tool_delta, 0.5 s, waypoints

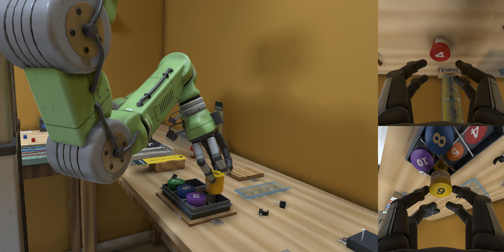R 84 228 651, 44 89 -13, 27 0 96, 40, tips 19 -28 147, 18 28 147, -18 17 145, -18 -17 144. L 50 253 1108, 39 89 23, -52 0 86, 56, tips 18 36 147, 18 -36 146, -18 -36 147, -18 35 147. Base. Camera 333, 1 19 98, 100 -4 0

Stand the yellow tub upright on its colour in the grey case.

R520500540500500500485t500508498i500488497m500498500r500501500 L514496524500500500501t500501500i500499500m500500500r500499499 B500500500
